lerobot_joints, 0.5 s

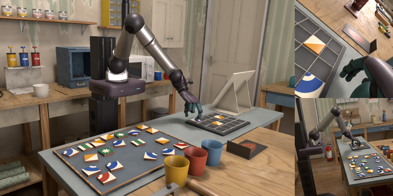R joints 18 50 48 115 -117 44 112, 534 144 919, 5 -3 -100, 100 -1 5, 55, tips 15 11 125, 24 82 125, 7 82 125, -10 40 66, -21 39 60. Torso joints 739. Base. Camera 1239 -849 1311, -71 66 -24, 68 73 3
{"j1.pos": 18.1, "j2.pos": 50.1, "j3.pos": 48.3, "j4.pos": 115.1, "j5.pos": -116.9, "j6.pos": 44.4, "j7.pos": 111.8, "grip.pos": 58, "thumb_x.pos": 14.7, "thumb_y.pos": 11.4, "thumb_z.pos": 124.6, "index_x.pos": 23.9, "index_y.pos": 81.7, "index_z.pos": 125.5, "middle_x.pos": 6.7, "middle_y.pos": 81.9, "middle_z.pos": 125.2, "ring_x.pos": -9.9, "ring_y.pos": 40.0, "ring_z.pos": 66.1, "little_x.pos": -21.1, "little_y.pos": 38.7, "little_z.pos": 59.7, "t1.pos": 738.6, "forward.pos": 0.0, "left.pos": 0.0, "turn_left.pos": 0.0}

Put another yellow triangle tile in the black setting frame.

{"j1.pos": 39.1, "j2.pos": 46.2, "j3.pos": 40.6, "j4.pos": 112.0, "j5.pos": -120.2, "j6.pos": 19.2, "j7.pos": 96.1, "grip.pos": 58, "thumb_x.pos": 14.7, "thumb_y.pos": 11.0, "thumb_z.pos": 124.6, "index_x.pos": 23.9, "index_y.pos": 81.8, "index_z.pos": 125.5, "middle_x.pos": 6.7, "middle_y.pos": 82.2, "middle_z.pos": 125.3, "ring_x.pos": -10.0, "ring_y.pos": 40.0, "ring_z.pos": 66.1, "little_x.pos": -20.8, "little_y.pos": 38.6, "little_z.pos": 59.8, "t1.pos": 738.4, "forward.pos": 0.0, "left.pos": 0.0, "turn_left.pos": 0.0}
